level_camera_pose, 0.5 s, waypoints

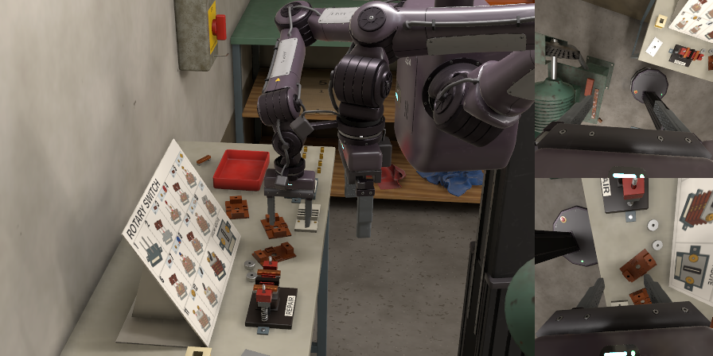R 33 960 1583, 0 100 0, -99 0 13, 70. L 125 622 1056, 0 100 0, -6 0 100, 110. Base. Camera 1068, -1 47 88, 100 2 0
R508740646500600500401500513070 L531655514500600500494500600110 B500500500

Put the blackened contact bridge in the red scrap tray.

R496739601500600500401500513070 L531656514500600500494500600110
